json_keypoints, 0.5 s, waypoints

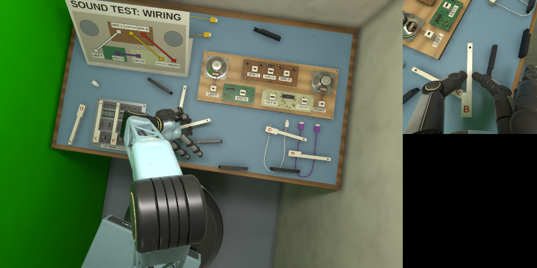R 578 111 78, 29 -46 -84, -81 -58 4, 9, tips 0 -18 176, 30 119 162, 0 14 178, -30 116 164. Base. Camera 500 14 1205, 6 3 -100, 39 -92 -1
{"arm": {"points": [542.7, 166.2, 178.1, 589.5, 119.1, 77.1, 566.0, 102.1, 78.3], "thumb": [0.0, -18.0, 176.3], "index": [30.3, 119.3, 161.8], "middle": [0.0, 14.3, 178.5], "ring": [-30.3, 116.0, 164.0]}, "base": [0.0, 0.0, 0.000]}

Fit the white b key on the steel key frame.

{"arm": {"points": [473.8, 235.8, 178.4, 536.7, 218.1, 77.2, 529.6, 199.4, 78.0], "thumb": [0.0, -15.5, 175.6], "index": [30.3, 120.2, 161.3], "middle": [0.0, 11.2, 177.4], "ring": [-30.3, 115.9, 164.1]}, "base": [-0.1, 0.0, 0.000]}
